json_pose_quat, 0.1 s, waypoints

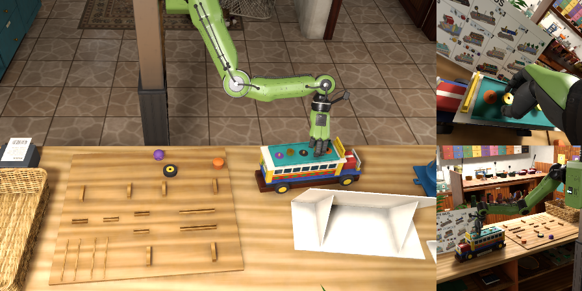R 473 -525 163, 3 4 -100, -21 -98 -5, 32, tips 15 24 124, 24 70 125, 6 71 125, -10 40 66. Base. Camera 1 -1477 1172, 9 69 -72, 100 -8 4
{"arm": {"position": [0.473, -0.525, 0.163], "rotation": [0.023, -0.994, 0.108, -0.014], "gripper": 0.032, "thumb": [0.015, 0.024, 0.124], "index": [0.024, 0.070, 0.125], "middle": [0.006, 0.071, 0.125], "ring": [-0.010, 0.040, 0.066]}, "base": [0.000, 0.000, 0.000]}

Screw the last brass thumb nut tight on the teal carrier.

{"arm": {"rotation": [0.010, -0.998, 0.054, -0.008], "thumb": [0.015, 0.026, 0.123], "index": [0.023, 0.069, 0.125], "middle": [0.006, 0.070, 0.124]}}
